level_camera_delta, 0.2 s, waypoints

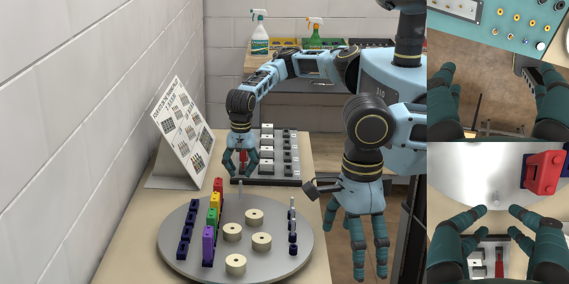R 70 725 1379, 0 100 0, -99 0 11, 29, tips 19 -22 131, 19 23 131, -19 23 131, -19 -23 131. L 218 505 691, 0 100 0, -16 0 99, 112, tips 19 66 131, 19 -66 131, -19 -66 131, -19 66 131. Base. Camera 843, -1 42 91, 100 2 0

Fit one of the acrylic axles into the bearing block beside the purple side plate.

R501500498500500500501i500500500m500500500r500500500 L500500500 B500500500
